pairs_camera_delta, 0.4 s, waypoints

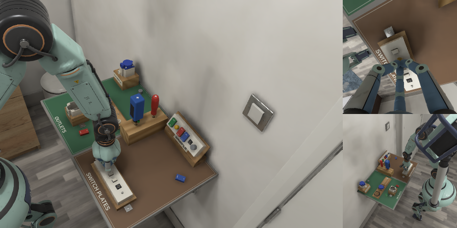R -229 181 1020, -14 66 74, 95 31 -10, 0, tips 0 -6 148, 7 4 147, -7 4 147. Base. Camera 1776, 14 -66 -74

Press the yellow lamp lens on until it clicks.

position x=-3 y=+8 z=+10 rotation rx=+0.0 ry=-0.2 rz=+0.1 thumb thumb_x=+0 thumb_y=+9 thumb_z=-4 index index_x=-10 index_y=-5 index_z=-5 middle middle_x=+9 middle_y=-5 middle_z=-5
